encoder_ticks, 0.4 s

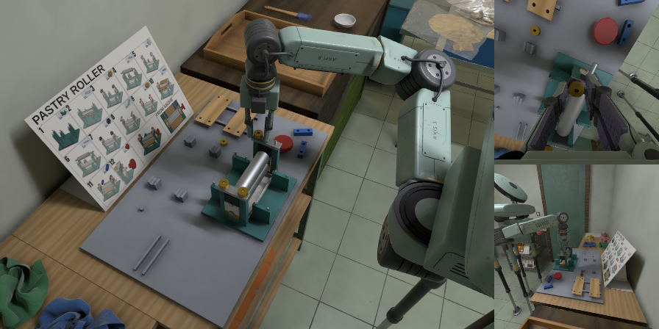R joints 80 107 -70 109 -67 102 102, 625 -162 176, 0 0 -100, -93 -38 0, 27. Torso joints 620. Camera 345 428 845, 29 -56 -77, -88 -47 0
2961,3263,1247,3287,1283,3207,3205,27,620

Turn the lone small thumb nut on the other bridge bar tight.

2957,3251,1253,3287,1275,3218,2567,27,620
